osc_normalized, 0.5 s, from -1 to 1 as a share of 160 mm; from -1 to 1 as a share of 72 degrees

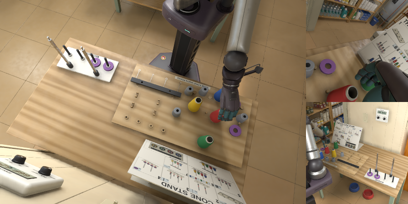R 365 462 136, 0 1 -100, 66 75 1, 68, tips 15 5 124, 21 88 125, 4 88 125, -12 89 122, -28 91 109. Base. Camera 764 361 871, -27 -20 -94, -65 76 2

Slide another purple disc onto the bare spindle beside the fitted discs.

[-0.010, 0.548, -0.360, 0.000, 0.000, 0.070, -0.43, 0.000, 0.000, 0.000, 0.000, 0.000, 0.000, 0.000, 0.000, 0.000, 0.000, 0.000, 0.000, 0.000, 0.000, 0.000, 0.000, 0.000, 0.000]
